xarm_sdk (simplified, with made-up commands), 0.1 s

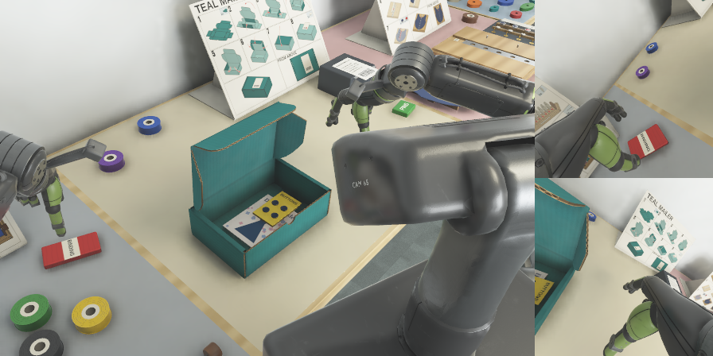R 516 -284 120, 0 0 -100, 100 6 0, 96, tips 15 -12 123, 24 105 124, 7 106 125, -10 40 66, -21 39 60. L 565 296 103, 1 0 -100, -100 3 -1, 70, tips 15 -4 124, 24 -89 125, 6 -89 125, -10 -40 66, -21 -39 60. Base. Camera -105 245 669, 67 -36 -65, -46 -89 2
right.set_servo_cartesian([516.3, -283.6, 119.6, -180.0, 0.1, 93.7])
right.set_gripper_position(850)
right.move_thumb(14.7, -11.9, 122.8)
right.move_index(23.7, 105.4, 124.4)
right.move_middle(6.6, 106.1, 124.9)
right.move_ring(-9.6, 40.0, 65.8)
right.move_little(-21.1, 39.0, 59.6)
left.set_servo_cartesian([564.8, 296.5, 103.0, -179.2, 0.0, -91.9])
left.set_gripper_position(620)
left.move_thumb(14.9, -4.4, 124.4)
left.move_index(23.5, -89.5, 125.1)
left.move_middle(6.4, -89.4, 125.4)
left.move_ring(-9.8, -40.1, 66.2)
left.move_little(-21.5, -39.1, 59.9)
base.move(0.0, 0.0, 0.0)

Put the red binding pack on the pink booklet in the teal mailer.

right.set_servo_cartesian([516.5, -283.3, 119.6, -180.0, 0.1, 93.6])
right.move_thumb(14.8, -11.9, 122.8)
right.move_index(23.7, 105.6, 124.4)
right.move_middle(6.6, 105.9, 125.0)
right.move_ring(-9.7, 40.1, 65.7)
right.move_little(-20.9, 38.9, 59.6)
left.set_servo_cartesian([563.9, 297.0, 62.0, -179.3, 0.0, -92.4])
left.set_gripper_position(617)
left.move_thumb(15.0, -4.2, 124.4)
left.move_index(23.5, -89.7, 125.1)
left.move_middle(6.4, -89.2, 125.4)
left.move_ring(-9.2, -40.1, 65.5)
left.move_little(-21.3, -39.1, 60.0)
base.move(0.1, -0.1, 0.0)
